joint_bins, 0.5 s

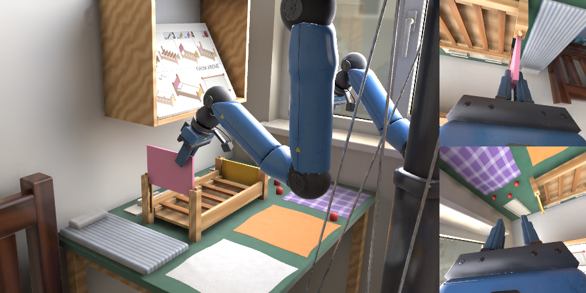R joints -14 -1 137 -2 -103 3, 470 -128 1056, 54 10 -84, -17 98 0, 36. L joints 22 -12 132 -4 -89 8, 419 369 980, 46 27 -85, -51 86 -1, 12. Torso joints 738. Base. Camera -739 779 1399, 87 -39 -29, -41 -91 2

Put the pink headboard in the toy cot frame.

128 128 128 128 128 128 99 128 125 122 128 137 128 1 128 128 128 128
